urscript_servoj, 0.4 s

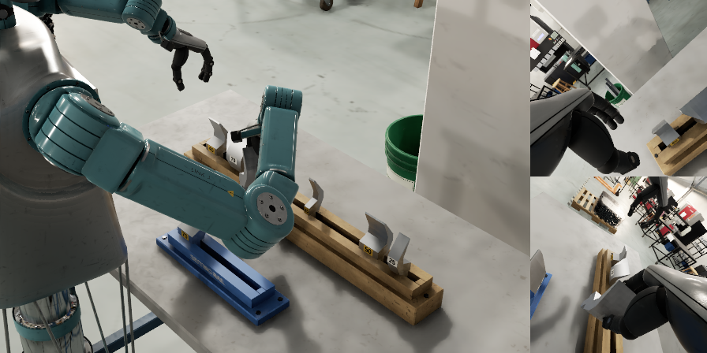R joints 50 28 -53 96 65 -69 -19, 463 -60 190, 1 0 -100, 35 94 0, 10, tips 17 31 125, 25 55 125, 4 58 124. L joints 69 56 -75 116 42 -77 69, 489 246 245, 0 0 -100, -99 -12 0, 50, tips 15 -14 124, 21 -79 125, 4 -79 125. Torso joints 458. Base. Camera -308 -1203 1111, 47 68 -57, 82 -57 -1
servoj([0.8655, 0.4851, -0.9308, 1.6753, 1.1337, -1.2073, -0.3358]) # right
rq_move(227) # right
set_thumb([0.017, 0.031, 0.125]) # right
set_index([0.025, 0.055, 0.125]) # right
set_middle([0.004, 0.058, 0.124]) # right
servoj([1.2080, 0.9700, -1.3148, 2.0288, 0.7363, -1.3381, 1.2071]) # left
rq_move(123) # left
set_thumb([0.015, -0.014, 0.124]) # left
set_index([0.021, -0.079, 0.125]) # left
set_middle([0.004, -0.079, 0.125]) # left
set_torso([0.458])
set_base([0.000, 0.000, 0.0000])

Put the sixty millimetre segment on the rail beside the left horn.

servoj([0.9700, 0.4354, -0.9633, 1.4882, 1.5305, -1.4510, -1.0532]) # right
rq_move(255) # right
set_thumb([0.021, 0.064, 0.110]) # right
set_index([0.020, 0.036, 0.116]) # right
set_middle([0.004, 0.050, 0.121]) # right
servoj([1.2075, 0.9713, -1.3149, 2.0307, 0.7357, -1.3382, 1.2078]) # left
rq_move(122) # left
set_thumb([0.015, -0.013, 0.124]) # left
set_index([0.021, -0.079, 0.126]) # left
set_base([0.000, 0.000, -0.0001])
